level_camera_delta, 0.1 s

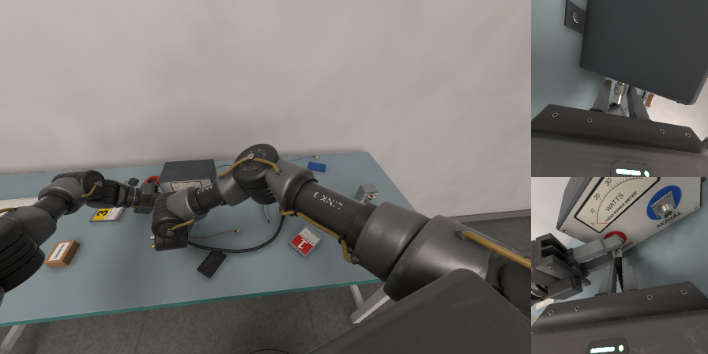R -313 565 439, -37 51 78, 86 50 9, 11. L -322 566 476, 75 57 34, 58 -81 8, 29. Base. Head -22 43. Camera 617, 0 68 73, 100 0 0

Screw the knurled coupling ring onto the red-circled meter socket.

R501500503500500500489 L501500501503500477483
